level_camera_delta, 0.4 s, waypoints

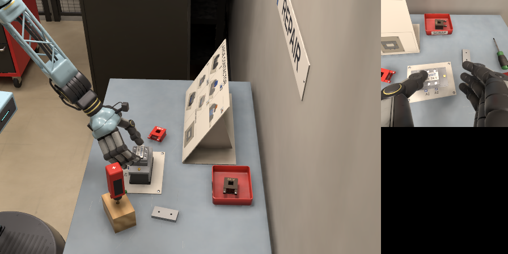R -173 1039 1079, 61 77 -18, -21 -7 -98, 77, tips 0 -52 176, 30 49 178, 0 49 178, -30 49 178. Base. Camera 1186, 1 66 75, 100 -1 0

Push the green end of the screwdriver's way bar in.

R478498473490551476501t500500500i500500500m500500500r500500500 B500500500
